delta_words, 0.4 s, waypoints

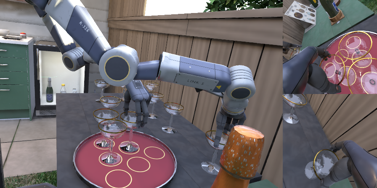R 301 295 579, 0 100 0, 51 0 86, 96, tips 15 -12 123, 24 106 124, 6 106 125, -10 40 66, -22 39 60. L 6 292 643, 0 100 0, -57 0 82, 83, tips 15 2 124, 24 -98 126, 6 -96 126, -10 -43 55, -22 -42 51. Base. Camera 1141, 4 30 95, 99 -13 0

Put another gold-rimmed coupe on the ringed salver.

R down 4 near 1 tipaway 0t500500500i500501500m500500500r500500500l500500500 L down 3 close 15t501485501i500509502m500507500r500500500l500500500 B500500500
